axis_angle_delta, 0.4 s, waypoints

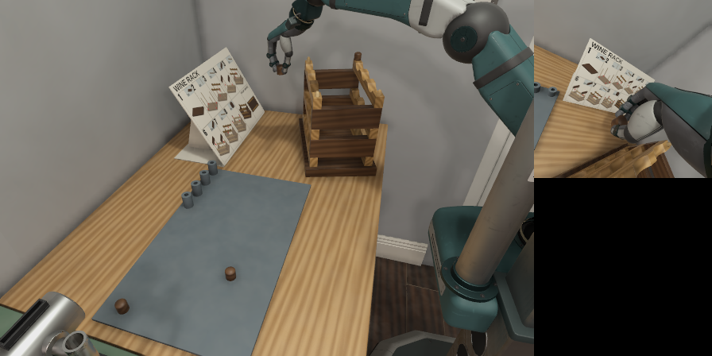R 442 610 1078, 0 0 -100, 55 84 0, 16, tips 15 32 124, 21 62 126, 4 63 125. Base. Camera -492 408 1403, 77 21 -60, 24 -97 -3

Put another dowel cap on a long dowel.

position: 0.1 0.0 -0.1; rotation: -0.01 0.48 0.88 0.2; gripper: 0.2; thumb: 0.1 1.3 -0.3; index: -0.1 -0.9 -0.3; middle: 0.0 -0.3 -0.1
base: 6.7 0.0 -0.7
